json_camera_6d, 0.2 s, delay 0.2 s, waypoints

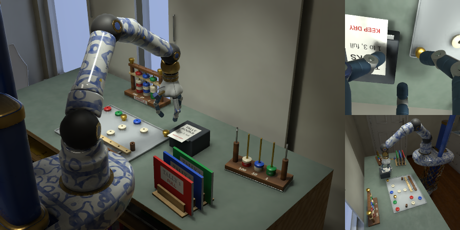R -5 -4 1854, 1 87 49, -40 -44 80, 54, tips 0 -35 147, 31 17 147, -31 17 147. Base. Camera 1029, -1 -87 -49
{"arm": {"position": [-0.005, -0.004, 1.854], "rotation": [-0.914, 0.208, -0.347, -0.405, -0.442, 0.801], "gripper": 0.054, "thumb": [0.000, -0.035, 0.147], "index": [0.031, 0.017, 0.147], "middle": [-0.031, 0.017, 0.147]}, "base": [0.000, 0.000, 0.000]}

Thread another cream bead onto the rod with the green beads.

{"arm": {"position": [-0.097, 0.005, 1.934], "rotation": [-0.918, 0.209, -0.338, -0.397, -0.449, 0.801], "gripper": 0.055, "thumb": [0.000, -0.035, 0.147], "index": [0.031, 0.017, 0.147], "middle": [-0.031, 0.018, 0.147]}, "base": [0.000, 0.000, 0.000]}
